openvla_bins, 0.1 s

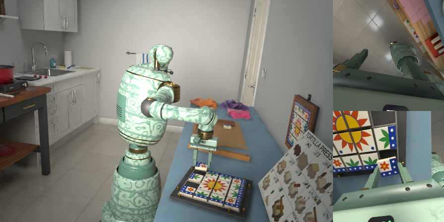R 154 226 1152, -5 96 26, -96 -13 26, 49. L -33 -176 2158, -7 96 27, 44 27 -86, 110. Base. Camera 569, 7 -96 -26

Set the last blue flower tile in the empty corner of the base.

126 130 125 127 132 130 91 128 128 128 128 128 128 255 128 128 128
